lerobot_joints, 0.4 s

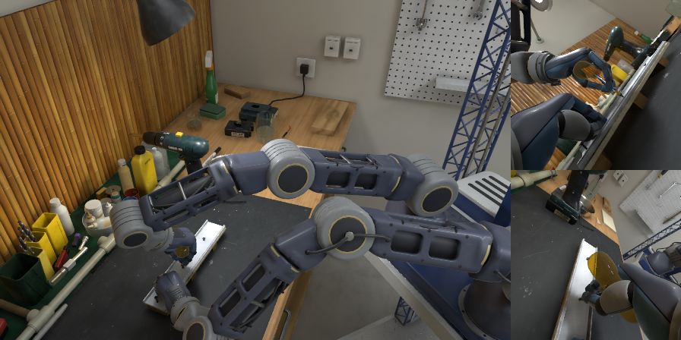R joints 12 66 9 41 -24 104 160, 765 -291 65, 5 -7 -100, -96 -27 -3, 0, tips 18 34 102, 19 46 105, 4 37 102, -9 38 101. L joints -32 73 -30 66 125 77 -129, 811 -242 34, 15 -66 -74, -16 72 -68, 0, tips 12 -41 102, 18 -44 106, 4 -43 106, -10 -38 102. Torso joints 529. Camera 866 375 787, -33 -74 -59, -91 42 -1
{"right_j1.pos": 11.8, "right_j2.pos": 66.5, "right_j3.pos": 8.6, "right_j4.pos": 41.3, "right_j5.pos": -24.5, "right_j6.pos": 104.4, "right_j7.pos": 160.2, "right_grip.pos": 0, "right_thumb_x.pos": 17.7, "right_thumb_y.pos": 34.2, "right_thumb_z.pos": 102.4, "right_index_x.pos": 18.6, "right_index_y.pos": 46.1, "right_index_z.pos": 105.0, "right_middle_x.pos": 3.8, "right_middle_y.pos": 36.7, "right_middle_z.pos": 102.0, "right_ring_x.pos": -9.5, "right_ring_y.pos": 38.0, "right_ring_z.pos": 101.2, "left_j1.pos": -31.9, "left_j2.pos": 72.7, "left_j3.pos": -29.9, "left_j4.pos": 65.9, "left_j5.pos": 125.1, "left_j6.pos": 76.7, "left_j7.pos": -128.8, "left_grip.pos": 0, "left_thumb_x.pos": 11.9, "left_thumb_y.pos": -40.7, "left_thumb_z.pos": 101.9, "left_index_x.pos": 18.3, "left_index_y.pos": -44.0, "left_index_z.pos": 106.0, "left_middle_x.pos": 3.5, "left_middle_y.pos": -42.7, "left_middle_z.pos": 105.7, "left_ring_x.pos": -9.9, "left_ring_y.pos": -38.1, "left_ring_z.pos": 101.9, "t1.pos": 528.6}

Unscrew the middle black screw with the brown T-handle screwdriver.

{"right_j1.pos": 11.8, "right_j2.pos": 58.8, "right_j3.pos": 11.8, "right_j4.pos": 59.5, "right_j5.pos": -36.3, "right_j6.pos": 89.1, "right_j7.pos": 147.5, "right_grip.pos": 0, "right_thumb_x.pos": 14.9, "right_thumb_y.pos": 46.1, "right_thumb_z.pos": 97.4, "right_index_x.pos": 16.3, "right_index_y.pos": 35.7, "right_index_z.pos": 101.2, "right_middle_x.pos": 4.1, "right_middle_y.pos": 36.3, "right_middle_z.pos": 102.3, "right_ring_x.pos": -9.5, "right_ring_y.pos": 38.1, "right_ring_z.pos": 101.3, "left_j1.pos": -31.9, "left_j2.pos": 73.3, "left_j3.pos": -29.8, "left_j4.pos": 65.6, "left_j5.pos": 124.9, "left_j6.pos": 76.4, "left_j7.pos": -128.6, "left_grip.pos": 0, "left_thumb_x.pos": 13.1, "left_thumb_y.pos": -40.9, "left_thumb_z.pos": 101.9, "left_index_x.pos": 17.1, "left_index_y.pos": -36.2, "left_index_z.pos": 103.1, "left_middle_x.pos": 4.0, "left_middle_y.pos": -39.5, "left_middle_z.pos": 104.3, "left_ring_x.pos": -10.6, "left_ring_y.pos": -37.7, "left_ring_z.pos": 102.3, "t1.pos": 527.7}
